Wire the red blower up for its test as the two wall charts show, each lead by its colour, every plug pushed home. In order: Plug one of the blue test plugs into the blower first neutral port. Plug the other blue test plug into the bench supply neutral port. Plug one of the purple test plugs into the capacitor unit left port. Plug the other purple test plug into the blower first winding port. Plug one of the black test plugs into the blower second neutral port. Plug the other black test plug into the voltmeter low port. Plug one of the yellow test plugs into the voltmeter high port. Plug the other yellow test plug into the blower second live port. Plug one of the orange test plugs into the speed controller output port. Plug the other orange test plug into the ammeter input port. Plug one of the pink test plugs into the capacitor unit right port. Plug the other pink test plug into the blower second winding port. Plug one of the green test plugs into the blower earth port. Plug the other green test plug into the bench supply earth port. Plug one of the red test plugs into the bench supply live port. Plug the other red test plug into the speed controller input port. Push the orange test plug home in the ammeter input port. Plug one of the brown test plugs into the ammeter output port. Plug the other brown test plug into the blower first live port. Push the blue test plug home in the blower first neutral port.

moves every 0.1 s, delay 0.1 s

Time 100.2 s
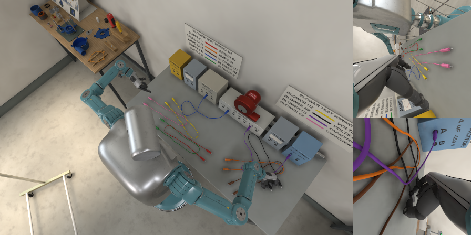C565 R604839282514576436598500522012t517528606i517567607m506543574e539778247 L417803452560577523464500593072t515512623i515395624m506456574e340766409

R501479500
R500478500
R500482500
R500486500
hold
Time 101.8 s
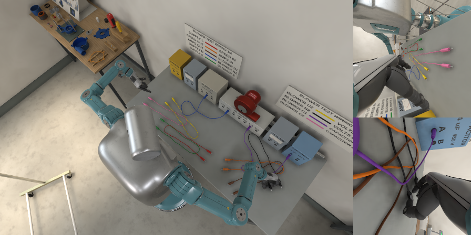C565 R605839282514576437598500521012t517528606i517567607m506543574e539778247 L417803452560577523464500593072t515512623i515395624m506456574e340766409

R500503500
hold
Rt501499501
Ri500500501
Rt501504501i500496501
hold
Ri501495500
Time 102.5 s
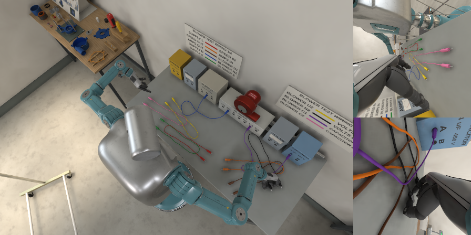C565 R605839282514576437598499521009t517530607i517565608m506543574e539778247 L417803452560576523464500593072t515512623i515395624m506456574e340766409

Rt501503500i501495500
Ri501495500
Rt501502500i501495500
Rt500502500i500495500
Rt500503500i500495500
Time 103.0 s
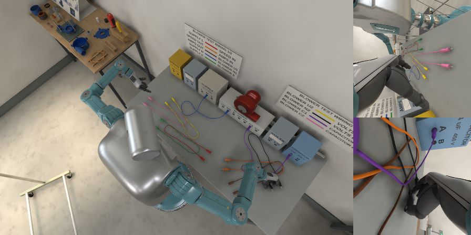C565 R605839282514576437598499521004t517533606i518560608m506543574e539778247 L417803452560576523464500593072t515512623i515395624m506456574e340766409

Rt501499500i500499500
Rt501505497i501494497m500500499
Rt502512493i502489493m500500497
Rt502516491i503485491
Rm500500497
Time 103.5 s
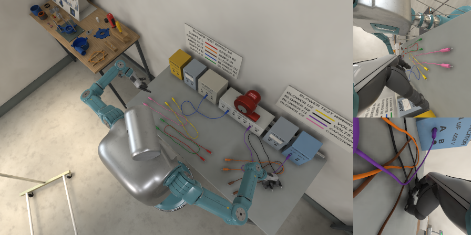C565 R605839282514576437598499521002t517534606i518558607m506543572e539778247 L417803452560577523464500593072t515512623i515395624m506456574e340766409

Rt502516491i503484491m500500497
Rm500500497
Rm500500497
hold
R498502501m500500497
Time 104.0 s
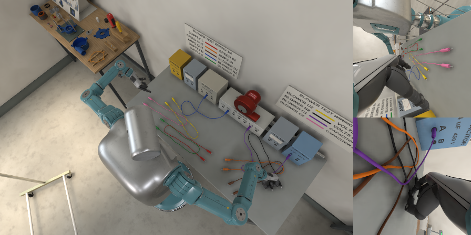C565 R605839282514576437598499521001t517534606i519558607m506544568e539778247 L417803452560576523464500593072t515512623i515395624m506456574e340766409

R498492501
R499479500e504486493
R501463498499499500500t502515492m500501498e506478490
R503454497498497499500t502510494i501489493m500501497e506474488
R508448491496495499500t502507496i501491495
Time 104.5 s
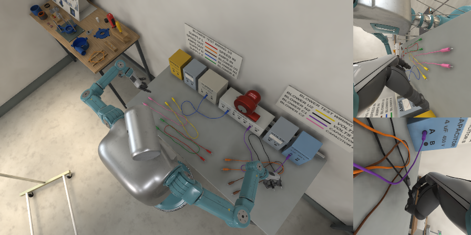C565 R606825281516576437597499523002t517534606i519558608m507544564e541770243 L417803452560577523464500593072t515512623i515395624m506456574e340766409

R513445484494494498500t502509495i501490494m500501498
R517445479493493497500t501507497i501492496
R520447477492491496500
R521448476492490496500
R521448475492490496500t501508496i501492495m500500501
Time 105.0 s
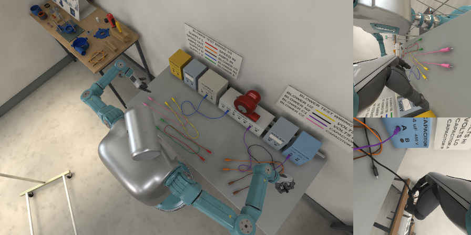C565 R615797271530566431593497538003t518534606i519558608m506545562e541750234 L417803452560576523464500593072t515512623i515395624m506456574e340766409

R520448476492490495500t501507496
R520448476492490494500t501509495i501491494
R520448476493490494500t501511494i501489493
R521448476494491495500t501509496i502491495
R521447477495492495500i502492495m500500499
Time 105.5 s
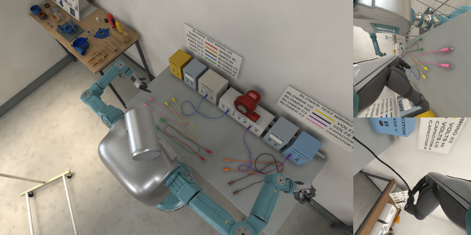C565 R626772260547554430585495553003t518534606i518558608m506545563e537732228 L417803452560576523464500593072t515512623i515395624m506456574e340766409

R520446479496494496500i502491495
R520445479497496497500t500511494i501489493
R521446479t501513493i502488492
R520448479t501514492i503486491m500500501
R519451480t501516491i503485490
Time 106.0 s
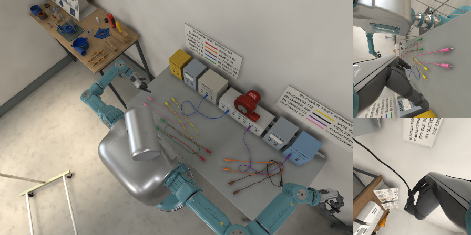C565 R638740248555548431580493559003t518534606i518558608m507545562e533720227 L417803452560577523464500593072t515512623i515395624m506456574e340766409

R516458483t501517490i503484489
R511468488t502518490i503483489
R500487503500497500500
R489507518500494501500t502516491i502484490
R480520529500491502500t501512494i502488493m500500499
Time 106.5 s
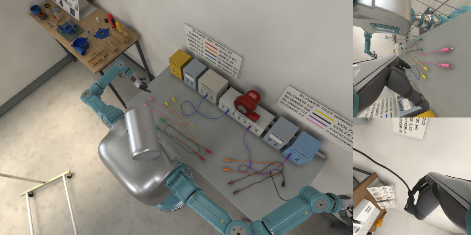C565 R642728245556548433579494562003t518534606i519558608m506545563e534717230 L417803452560577523464500593072t515512623i515395624m506456574e340766409

R474527535501489503500t500508496i501491495
R471529540501487504500t501509496i502490495
R470531542501485505500t501511495i502489494
R469532542501482506500t501513493i503487492
R469532542501481506500t502515492i503486491m500500501
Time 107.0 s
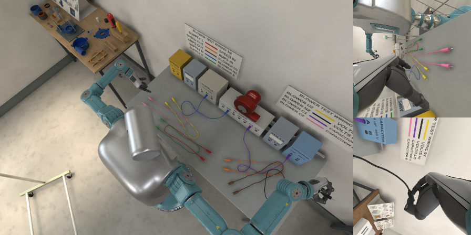C565 R628742265567552448563498578003t518534607i518557608m507545562e528720223 L417803452560577523464500593072t515512623i515395624m506456574e340766409

R469532542501480507500t502517491i504485490
R469532542500480507500t502518489i504483488
R470531542499479507500
R470531542499478507500
R470531542499478508500
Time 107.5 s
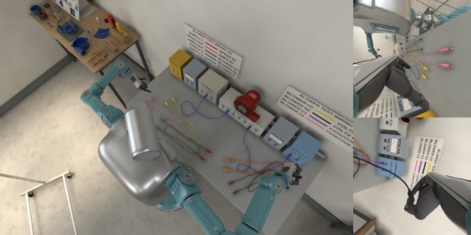C565 R611759287576560473530504595003t518534607i518557608m506545563e525718221 L417803452560577523464500593072t515512623i515395624m506456574e340766409

R470532541498478508500
R470531541497477507500
R470531542497477506500
R470530542496478506500
R470530542496479506500t501516491i503484490
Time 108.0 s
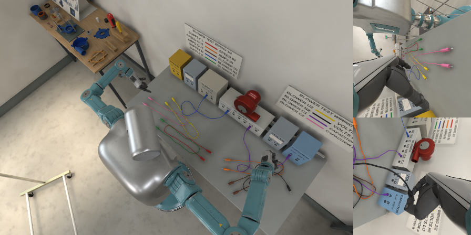C565 R595775310573568501489511599003t518534607i518557608m506545563e530721224 L417803452560577523464500593072t515512623i515395624m506456574e340766409

R470531542495479505500t501515492i503486491
R470531542495479504500t500510495i502490494m500500499
R470531541495480504500t500509495i501491494
R470530541496481504500t500511494i501489493
R470530542496482503500t501513493i502487492
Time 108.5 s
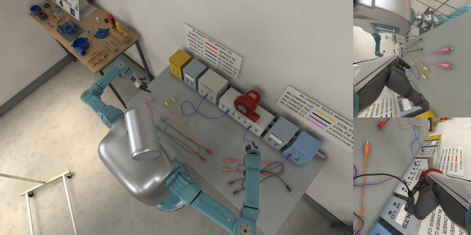C565 R578792332564575520453517587003t518534607i518557608m506545562e541747233 L417803452560577523464500593072t515512623i515395624m506456574e340766409

R470530543495484502500t501512494i503488493
R470530543495485501500t501513493i503487492
R472531543496487501500t501514493i501486491
R481534544497489501500t503516492i500485490m500500501
R493537543498491501500t503514493i502486490
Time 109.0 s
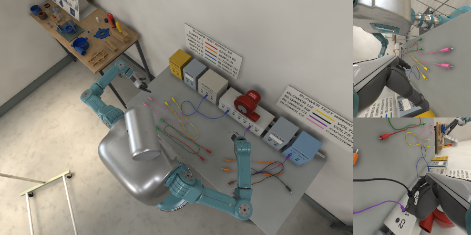C565 R561810357554579530430522568002t516534607i519557609m507545562e545777259 L417803452560577523464500593072t515512623i515395624m506456574e340766409

R508536539t503516491i503484489
R520533533t503518490i504483488
R525527526500500500500
R524519521
R519511517
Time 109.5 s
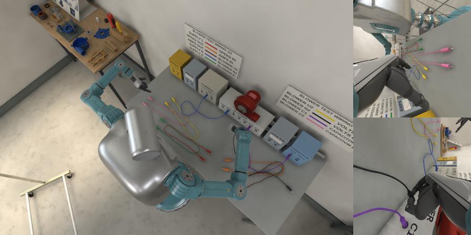C565 R568825373552580532426522564002t516534607i518557609m506545563e543784275 L417803452560577523464500593072t515512623i515395624m506456574e340766409

R514505512
R508501506
Rt503514492i503486490m500500499
Rt502510495i502490493
R500500500t502508496i502491494
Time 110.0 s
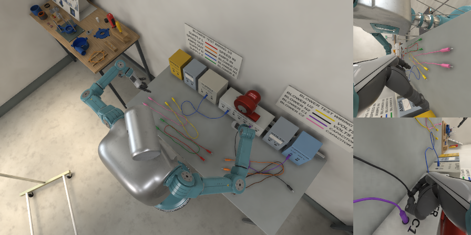C565 R573827377552579532427522564002t517534607i519557608m506545562e543784283 L417803452560577523464500593072t515512623i515395624m506456574e340766409

hold
hold
R501499502495502504500
R502498504492504507500
R504498506494503505500t501509496m500500501
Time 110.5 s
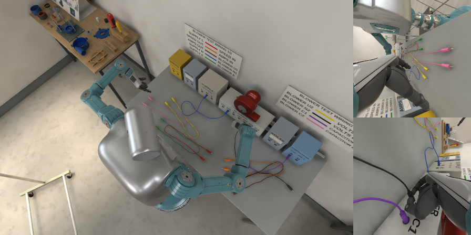C565 R573827378550582527427523565003t517534607i519557608m507545562e543783284 L417803452560577523464500593072t515512623i515395624m506456574e340766409

R505500505t501508496
R506499504
R506499505500499500500
hold
Rt501510495i502490493
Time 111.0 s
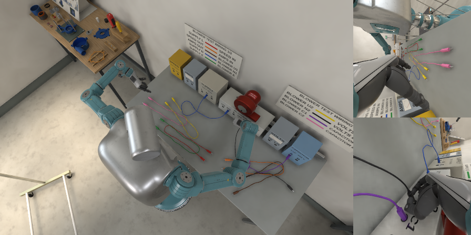C565 R575827380547585523427523564003t518534607i519557608m506545563e544781291 L417803452560576523464500593072t515512623i515395624m506456574e340766409

R502500501500500500500t501512495i502488493
Rt501514493i502487491
Rt501515492i501486490
Rt501517491i502484489
Rt501518490
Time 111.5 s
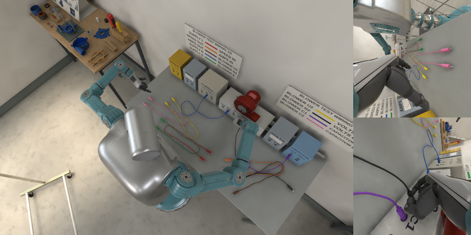C565 R575827380547585523427523564002t518534607i519557608m506545563e544781291 L417803452560576523464500593072t515512623i515395624m506456574e340766409

hold
R502499501
R502499501504499497500
R502499500510497491500
R501499499509498492500
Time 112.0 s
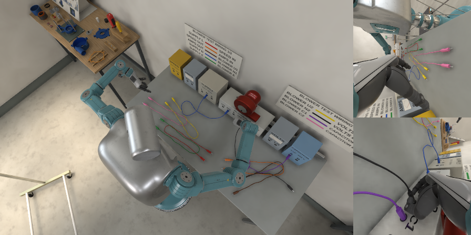C565 R575827380549583527427523564002t518534607i518557608m506545563e543781291 L417803452560577523464500593072t515512623i515395624m506456574e340766409

R501498500500500500500
R501498501495502504500
hold
R501499500499500501500
hold
